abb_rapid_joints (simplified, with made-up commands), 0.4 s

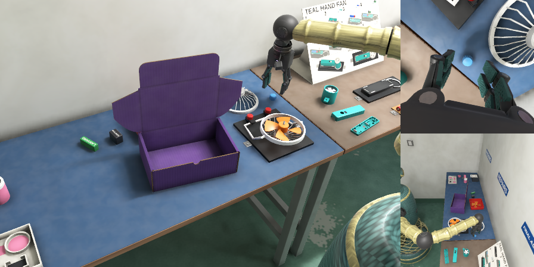R joints 118 42 60 83 111 84 -86, 853 -312 67, -1 -1 -100, 87 50 -1, 59. Torso joints 404. Camera -84 554 905, 65 -38 -66, -48 -88 4
MoveAbsJ [117.6,42.2,60.3,82.6,111.4,83.6,-86.0], v10, fine, tool0;
g_MoveTo 59.5;
Set_torso [403.9];

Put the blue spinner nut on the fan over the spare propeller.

MoveAbsJ [116.0,42.4,59.7,83.1,110.5,81.6,-85.8], v80, fine, tool0;
g_MoveTo 40.6;
